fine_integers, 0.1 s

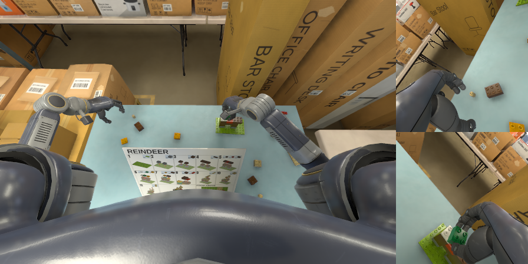R 444 -142 922, -1 1 -100, 95 31 -1, 26, tips 15 25 124, 24 66 125, 6 65 125, -10 43 56, -22 42 51. L 443 400 913, 0 0 -100, -82 57 0, 60, tips 15 -9 124, 24 -84 126, 6 -84 125, -10 -40 66, -22 -39 59. Base. Head 0 66. Camera 92 1 1508, 41 0 -91, 0 -100 0
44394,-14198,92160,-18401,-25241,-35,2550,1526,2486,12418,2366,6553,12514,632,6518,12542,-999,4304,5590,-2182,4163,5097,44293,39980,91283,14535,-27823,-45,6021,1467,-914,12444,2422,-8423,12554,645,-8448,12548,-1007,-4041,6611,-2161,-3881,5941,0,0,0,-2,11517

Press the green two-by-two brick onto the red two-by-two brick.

44895,-15641,91517,-20324,-23718,-41,1086,1772,5679,11227,2162,4981,12008,510,4936,11900,-1012,4331,5577,-2111,4079,5179,44300,40002,91297,14538,-27825,-48,6020,1465,-943,12444,2418,-8371,12548,636,-8434,12538,-1011,-4046,6555,-2135,-3884,5948,5,0,1,-4,11512
